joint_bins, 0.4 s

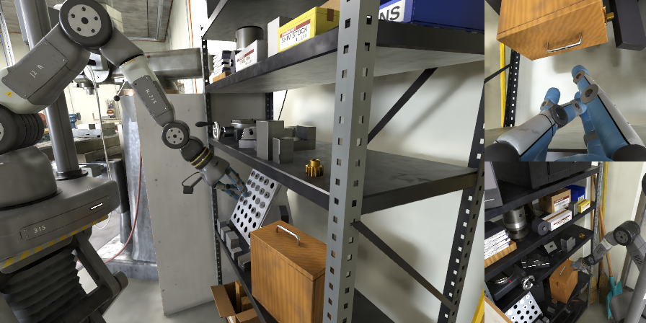R joints -39 38 116 6 -15 -47, 408 307 925, 52 39 -76, 5 88 48, 0, tips 0 21 112, 19 0 131, 0 24 131, -17 0 131. Torso joints 265. Camera 670 -236 1157, -40 89 -23, 91 41 -3

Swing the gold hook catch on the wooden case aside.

104 184 102 127 76 193 0 128 128 128 128 128 128 128 129 128 128 128 128 128
